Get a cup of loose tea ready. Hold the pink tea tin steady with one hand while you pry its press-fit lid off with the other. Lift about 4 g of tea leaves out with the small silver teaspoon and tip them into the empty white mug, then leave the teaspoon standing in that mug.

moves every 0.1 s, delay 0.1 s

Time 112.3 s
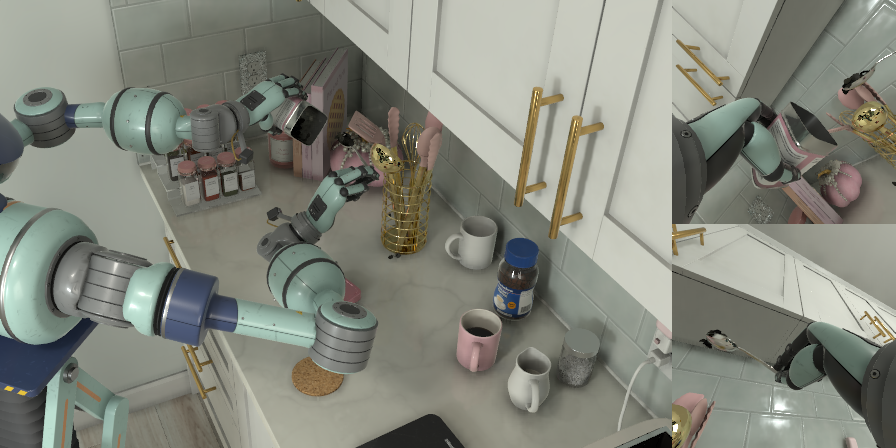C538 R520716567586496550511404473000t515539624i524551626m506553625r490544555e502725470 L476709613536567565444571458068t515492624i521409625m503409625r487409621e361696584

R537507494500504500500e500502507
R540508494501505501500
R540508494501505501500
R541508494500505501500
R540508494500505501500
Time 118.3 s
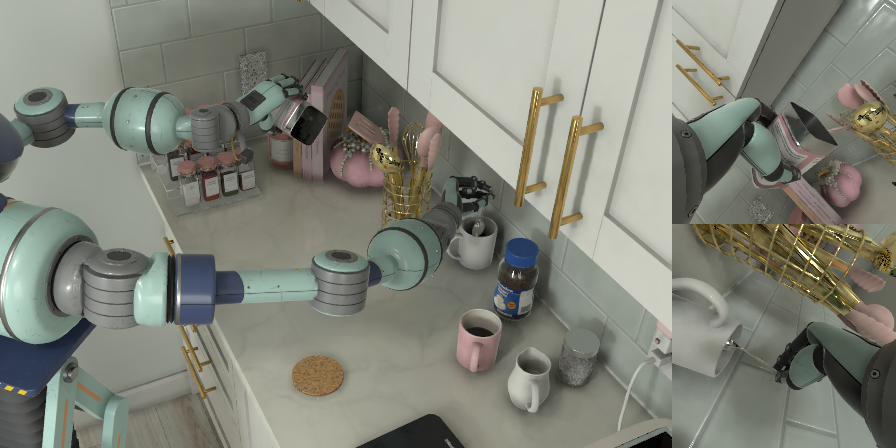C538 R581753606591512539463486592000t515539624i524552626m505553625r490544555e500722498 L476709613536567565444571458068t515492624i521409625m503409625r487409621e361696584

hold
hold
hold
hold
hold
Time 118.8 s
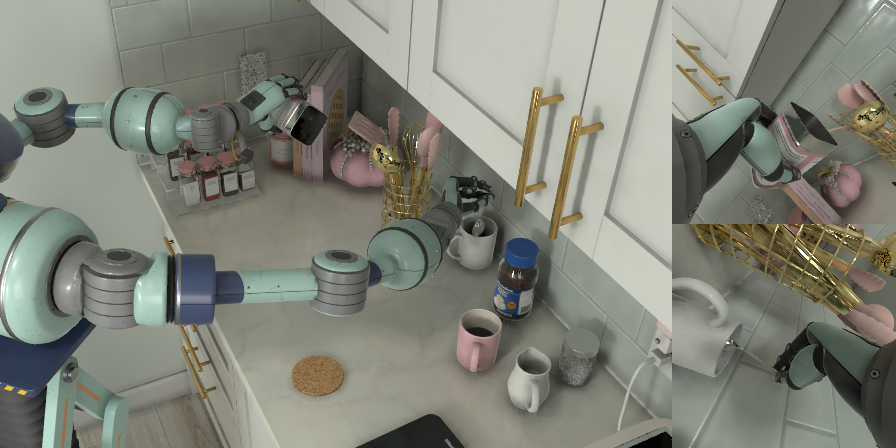C538 R581752606591512539463486592000t515539624i524552626m505553625r490544555e500722498 L476709613536567565444571458068t515492624i521409625m503409625r487409621e361696584

hold
R495500495502501500500 L498500500498500499500
R495501494503503501500 L497501502496500497500
R495503493505505503500 L497504505493500495500
R496504492508507504500 L496507508491500493500
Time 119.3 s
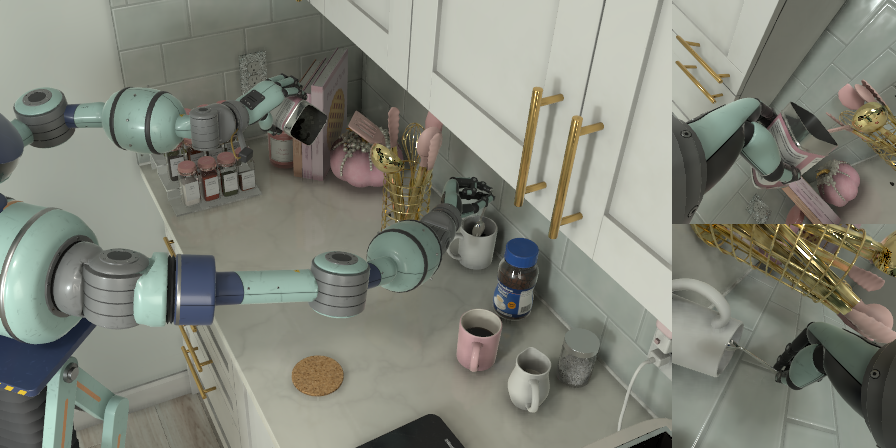C538 R581753605592512537466483592000t515539624i524552626m505553625r490544555e500724498 L476710613538569562446571455068t515492624i521409625m503409625r487409621e360697585

R497506491511508504500 L495509512488500490500
R498508490512510505500 L494511513486500489500e493518507
R499508489513511506500e491515519 L494511514485500488500e491512507
R499509488512511506500 L494512514485501488500e492510507
R499504489511509505500 L495511512485501488500e492512506
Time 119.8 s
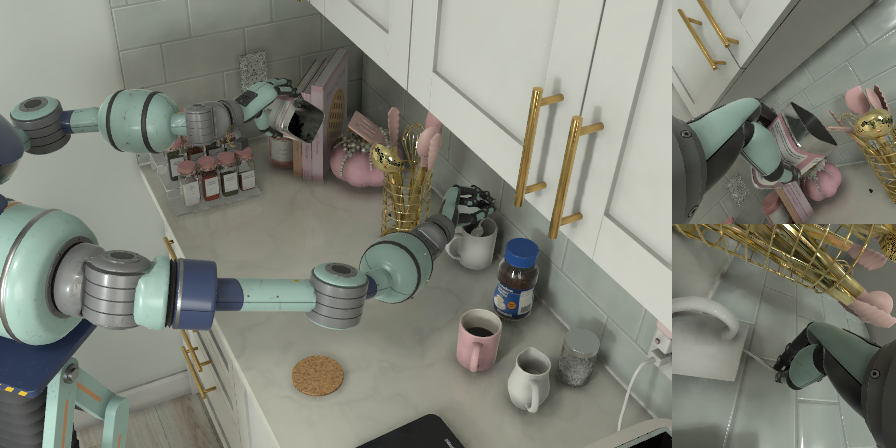C538 R582758600596515524483462591000t515539624i524552626m505553625r490544555e499729498 L474716620551573545458567438068t515492624i521409625m503409625r487409621e355703590

R499507491509508504500 L494515510484501489500e492515506
R499506493507505502500 L495518508484501490500e492514505
R498507495504503501500 L495519505484502490500e493517504
R497510496 L495525502484503490500e493526503
R498507497e490511522 L496524499484504490500e493527502
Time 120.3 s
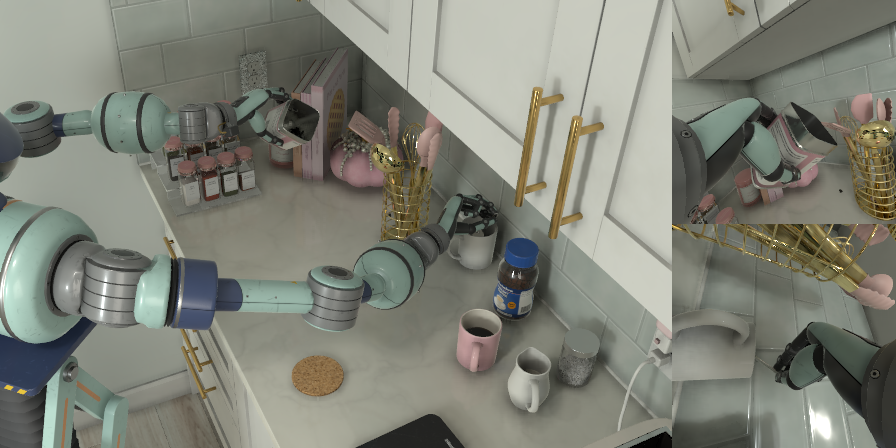C538 R582762597597517516494451587000t515539624i524551626m505553625r490544555e497732500 L473724624565572525468555423068t515492624i521409625m503409625r487409621e350709593

R497505497 L496528497484504490500e493527501
R496506498 L496533493484505491500e494534499
L497532490484506491500e494531498
L497536487484507492500e495531496
R497498497t501518493i497489495m500493496 L497538485485507492500e496531494
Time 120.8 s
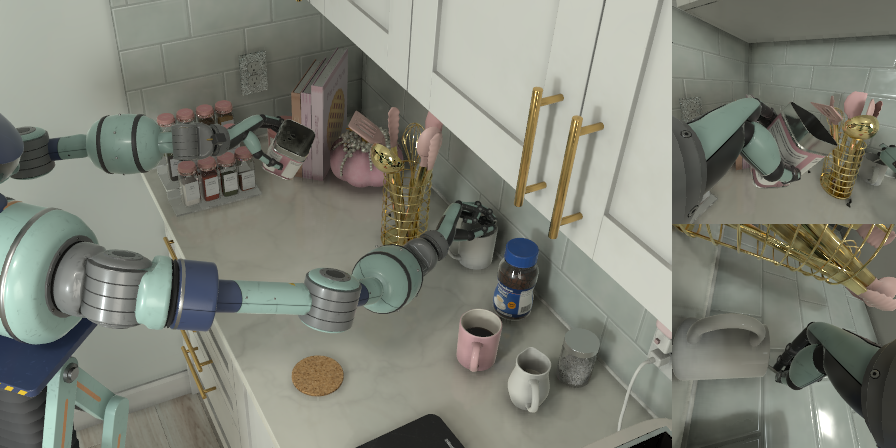C538 R583766597597517516495451587000t515539624i524552626m505553625r490544555e496734501 L472741621578562496469534411068t515492624i521409625m503409625r487409621e342727594

L497539482485508492500
L498541481484508492500
L498542481484508493500
L498541481485508493500
L497541480485508493500
